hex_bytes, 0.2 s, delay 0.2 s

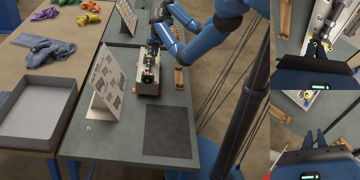R 245 849 1713, -1 100 1, -70 -2 71, 19. L 156 864 1443, 0 100 0, -99 0 -10, 12. Base. Camera 1057, 2 63 78, 100 -4 0

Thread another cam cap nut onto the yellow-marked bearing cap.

800800800800800800CB38067F38038027F4D97EBD800800800
